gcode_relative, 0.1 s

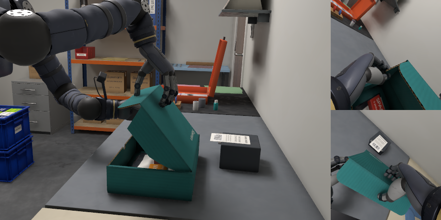R 571 3 213, -30 0 -96, 96 1 -30, 59, tips 15 8 125, 21 81 126, 4 83 126, -13 78 121, -28 80 109. L 581 140 143, 95 -31 -9, -32 -95 -2, 0, tips 15 -40 124, 21 -53 125, 4 -54 125, -13 -54 122, -28 -50 110. Base. Camera 708 -820 386, -12 96 -24, 99 13 3

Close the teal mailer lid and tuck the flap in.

T1 G91 G1 X0.2 Y0.0 Z-2.6 A0.0 B-3.5 C0.0 S51.9
T1 M100 (thumb) 0.9 -1.5 0.0
T1 M100 (middle) 0.0 2.3 -0.5
